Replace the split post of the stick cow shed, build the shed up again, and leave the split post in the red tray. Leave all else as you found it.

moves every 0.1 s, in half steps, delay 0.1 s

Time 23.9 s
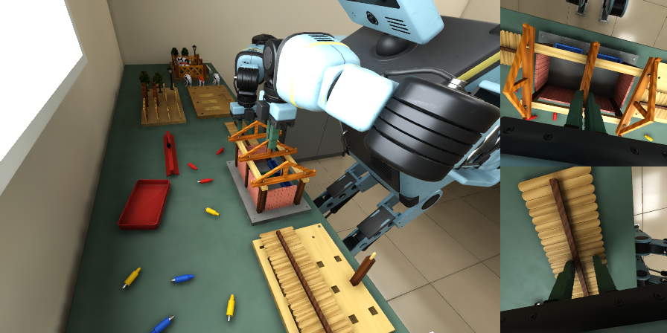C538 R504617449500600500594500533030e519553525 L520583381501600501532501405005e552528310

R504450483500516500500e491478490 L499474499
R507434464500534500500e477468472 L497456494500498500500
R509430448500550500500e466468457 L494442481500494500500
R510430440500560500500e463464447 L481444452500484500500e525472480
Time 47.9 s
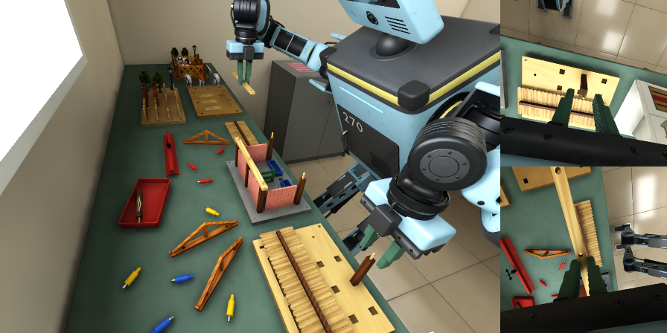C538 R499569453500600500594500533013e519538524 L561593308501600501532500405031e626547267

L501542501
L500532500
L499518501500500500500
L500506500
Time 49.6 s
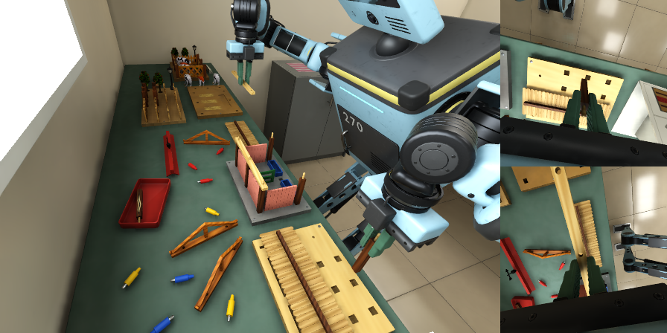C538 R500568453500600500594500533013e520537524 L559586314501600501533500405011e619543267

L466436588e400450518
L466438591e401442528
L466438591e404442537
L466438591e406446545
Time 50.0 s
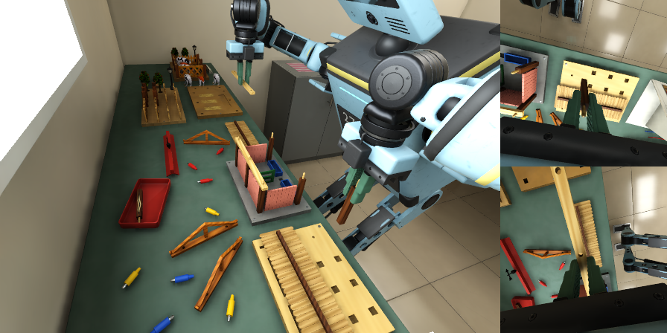C538 R499569453500600500594500533013e519537524 L553574331501600500532500405011e602534271

L466444593e411444554
L465454598e414448563
L462478600e413458571
L463504602e418474570
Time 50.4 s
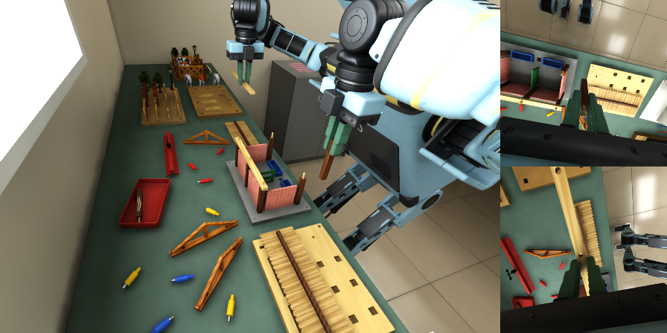C538 R499569453500600500594500533013e519537524 L545563352501600500533500405011e582522283

L465536595e423492567
L468562586e429510562
L470578577e434524558
L471586570e440534553
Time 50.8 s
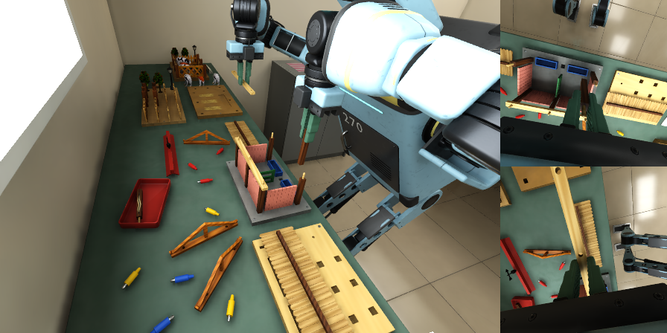C538 R499568453500600500594500533013e519538524 L537574374502600500533499405011e561521301

L476588563e447536551
L481586553e454540548
L487574533e469538528
L494558514e484528512
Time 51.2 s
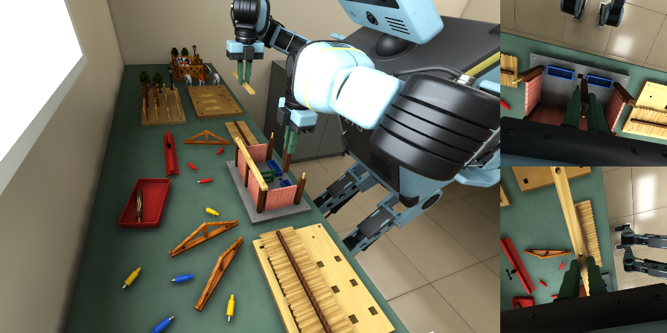C538 R499569453500600500594500533013e519537524 L533592385501600500533500405011e552529311

L499532501
L500510500
hold
hold
L499504499
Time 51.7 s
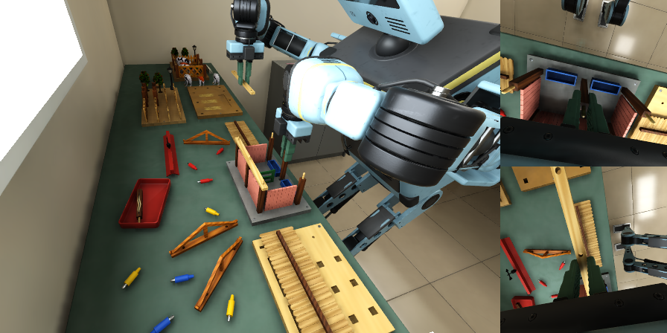C538 R499569453500600500594500533013e520537524 L533596386501600501533500405011e551531311

L497508497
L499508499
L500506500
L500508500
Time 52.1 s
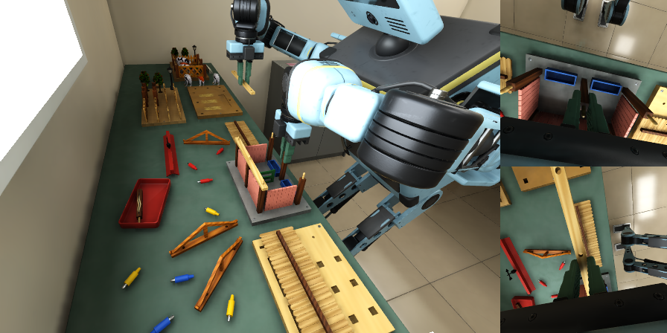C538 R499569453500600500594500533013e520537524 L532597385501600501533500405011e551532311

L500510500
L501510499
L501512499
hold
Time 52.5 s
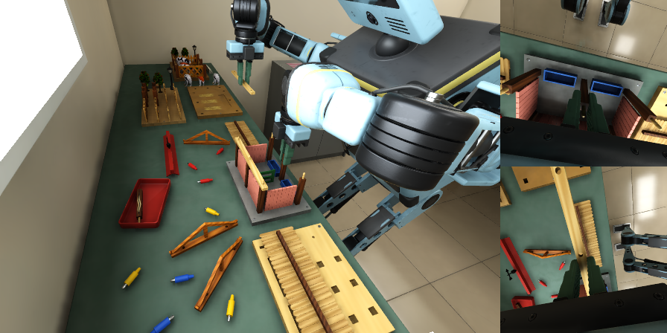C538 R499569453500600500594500533013e520537524 L533599385501600501532500405011e550533311

hold
hold
L500500500499500499519
hold
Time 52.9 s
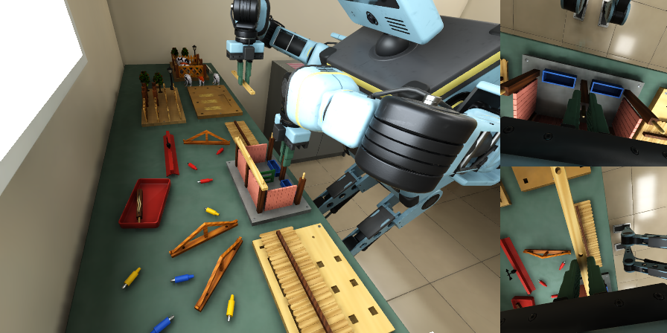C538 R499569453500600500594500533013e520537524 L533600385501600501533500405011e550533311

L500500500500500500500
hold
L500486500
L500464500
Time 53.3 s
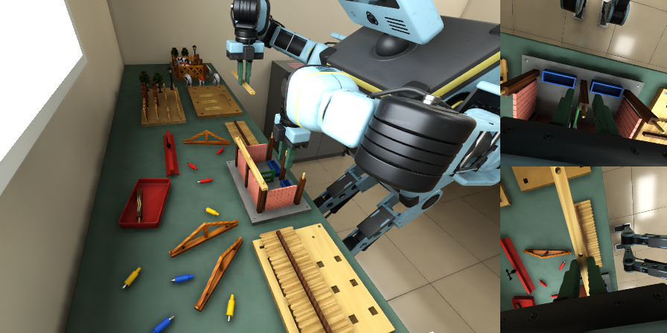C538 R499569453500600500594500533013e520537524 L533599385501600501532500405030e550533311

R506502486 L495446494
R517506463 L485434487500498500500
R530510435 L465440464500494500500
R539514413 L440458438500490500500e524486470
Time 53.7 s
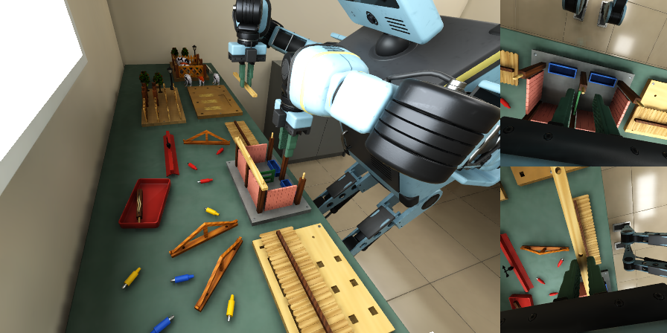C538 R503570446500600500594500533013e515536519 L529586382501600500534500406030e553528308

R544516400 L423474419500488500500e524498464
R545516399 L417482413500488500500e520506468
R547516397 L417494413499488501500e512510478
R547518397 L417510413499488501500e509516481
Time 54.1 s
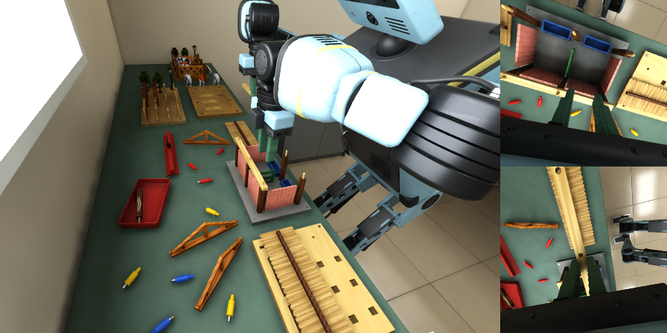C538 R513573424500600500594500533013e506533500 L512582364501600501543500410030e558528302

R545518399 L419528414499488501500
R545516399e481482393 L422542417499488501500
R548516399 L426554422499490501500
R548516399 L428560425499490501500
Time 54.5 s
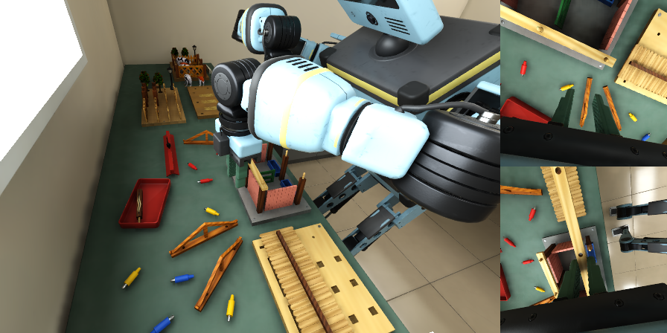C538 R522577405500600500594500533013e501530482 L497589348501600500550500413030e557533300

R545518401 L436558436499490501500
R542522404 L448546450500492503500
R534530425 L466530466
R520540457e506510454 L485514487499498501500
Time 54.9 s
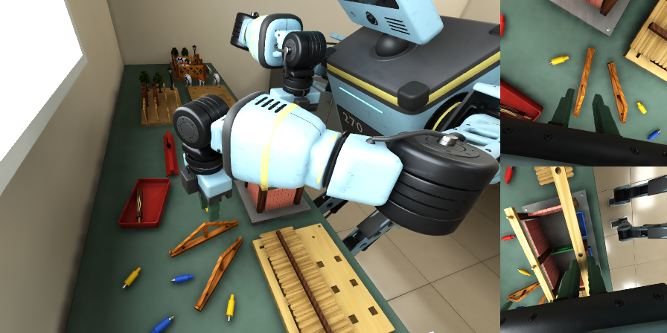C538 R533582382500600500594500533013e502530453 L484600334501600501555500417030e554541302

R508536485e501512483
R501518499
R501504501500500500500
R500500500
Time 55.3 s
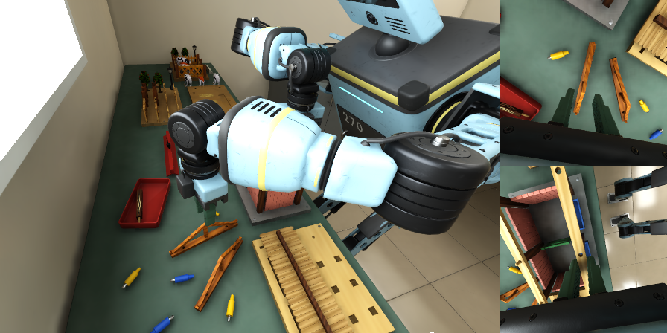C538 R534587380500600500594500533013e502532451 L483600334500600500556500417030e554542303

hold
R499502501 L500512500
R499508501 L500536500
R500512500 L499550499
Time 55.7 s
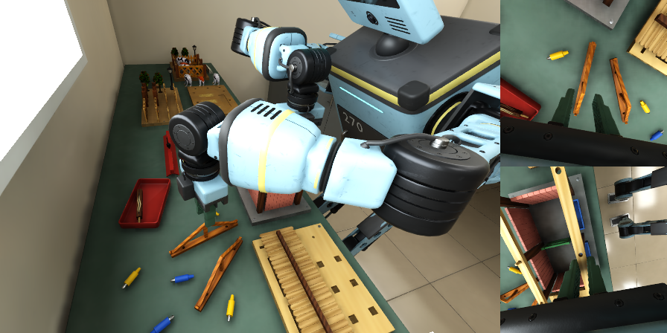C538 R534588380500600500594500533013e502533451 L483604334500600500556500417030e553543303

R499512499 L499550499
R500512500 L500536500
R500514500
R500514500
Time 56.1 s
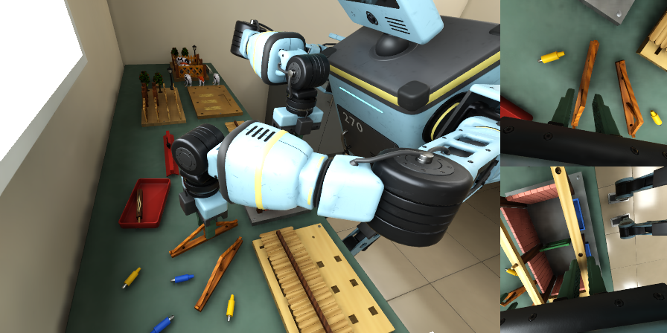C538 R534591380500600500594500533013e502534451 L483612334501600500556500417030e553547303

R500514500
R500512500
R500510500
R500508500
